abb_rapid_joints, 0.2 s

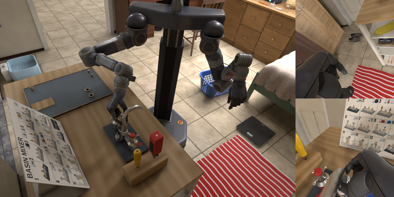R joints 53 75 -83 107 36 -71 109, 581 -176 980, 39 47 -79, 76 -65 -1, 6, tips 15 31 124, 15 61 125, 6 45 62, -10 43 56, -22 42 51. L joints 80 32 -38 130 47 -113 -5, 346 350 956, 0 0 -100, -100 0 0, 18, tips 15 -24 125, 15 -69 125, 6 -44 74, -10 -40 66, -22 -39 59. Torso joints 538. Base. Camera 1145 0 1693, -71 -8 -70, -16 99 4
T_ROB_R: MoveAbsJ [52.8,74.6,-83.2,107.0,36.1,-70.5,109.4], vmax, fine, tool0;
T_ROB_R: g_MoveTo 6.4;
T_ROB_R: Set_thumb [15.1,31.5,124.2];
T_ROB_R: Set_index [15.5,60.9,125.0];
T_ROB_R: Set_middle [6.4,44.7,62.4];
T_ROB_R: Set_ring [-10.1,43.3,55.7];
T_ROB_R: Set_little [-22.1,42.0,51.1];
T_ROB_L: MoveAbsJ [80.1,32.0,-38.0,130.5,47.2,-113.2,-5.1], vmax, fine, tool0;
T_ROB_L: g_MoveTo 17.6;
T_ROB_L: Set_thumb [15.3,-23.9,124.6];
T_ROB_L: Set_index [15.3,-69.3,125.4];
T_ROB_L: Set_middle [6.2,-43.7,74.3];
T_ROB_L: Set_ring [-10.0,-40.0,66.0];
T_ROB_L: Set_little [-21.6,-38.9,59.5];
Set_torso [537.8];
Set_base [0.0,0.0,0.0];

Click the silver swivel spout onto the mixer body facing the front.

T_ROB_R: MoveAbsJ [51.2,74.8,-83.9,106.9,34.2,-72.8,111.1], vmax, fine, tool0;
T_ROB_R: g_MoveTo 0.0;
T_ROB_R: Set_thumb [18.7,61.2,111.3];
T_ROB_R: Set_index [20.9,35.3,113.8];
T_ROB_R: Set_ring [-10.2,43.5,55.5];
T_ROB_R: Set_little [-21.7,42.0,51.3];
T_ROB_L: g_MoveTo 17.5;
T_ROB_L: Set_thumb [15.1,-24.0,124.7];
T_ROB_L: Set_index [15.2,-68.5,125.0];
T_ROB_L: Set_middle [6.1,-43.0,73.9];
T_ROB_L: Set_ring [-10.0,-40.0,65.9];
T_ROB_L: Set_little [-21.4,-38.8,59.5];
Set_base [0.1,0.2,0.0];
